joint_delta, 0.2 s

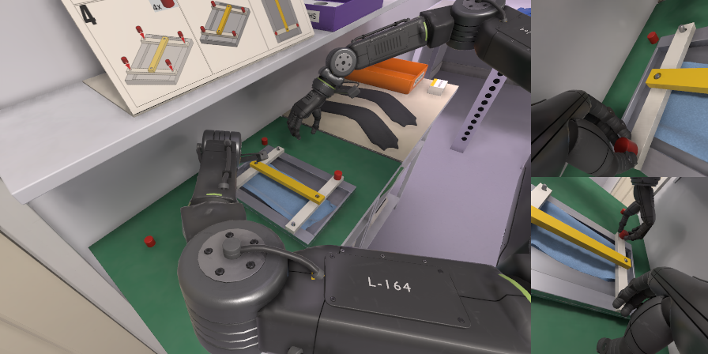R joints 106 39 -118 88 123 -39 -31, 575 -114 86, 0 0 -100, 44 90 0, 36, tips 13 15 104, 18 64 105, 3 63 105, -11 64 102, -23 66 92. L joints 92 37 -102 81 82 -43 17, 636 131 51, 0 0 -100, -85 53 0, 12, tips 12 -25 104, 18 -50 105, 4 -51 105, -11 -45 102, -24 -47 92. Torso joints 622. Base. Camera 234 429 522, 50 -53 -69, -76 -65 -6

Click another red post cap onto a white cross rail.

R498498501496502498498501t500500500i500500500m500500500r500500500l499499500 L489495498492495509499488t502479492i499511495m500506498r500500500l500500500 B500500500
